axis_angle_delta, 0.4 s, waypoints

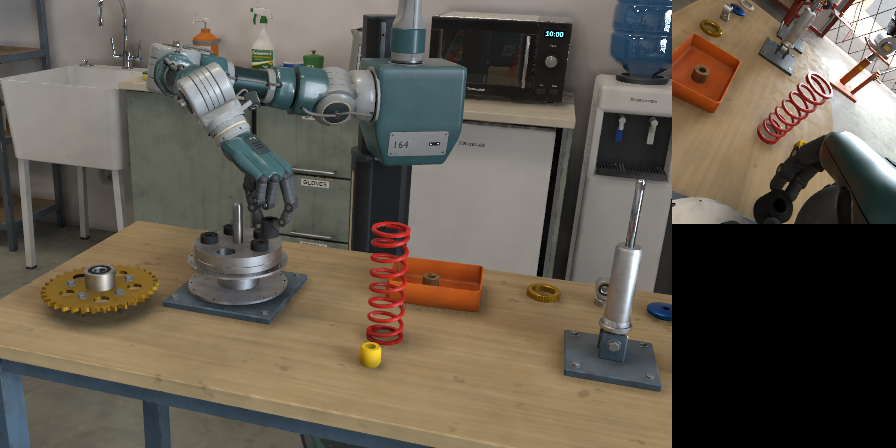R 491 -360 158, 1 1 -100, 64 77 1, 22, tips 15 29 123, 24 66 125, 6 65 124, -10 43 56, -22 41 51. Camera 1589 -503 539, -92 21 -33, 21 98 3

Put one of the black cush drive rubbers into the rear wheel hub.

position: -2.2 -6.5 -1.6; rotation: -0.17 0.01 -0.98 2.7; gripper: 0.7; thumb: 0.1 1.6 -0.4; index: -0.1 -0.9 -0.2; middle: 0.0 -0.8 -0.3; ring: 0.0 0.0 0.1; little: 0.0 0.0 0.0
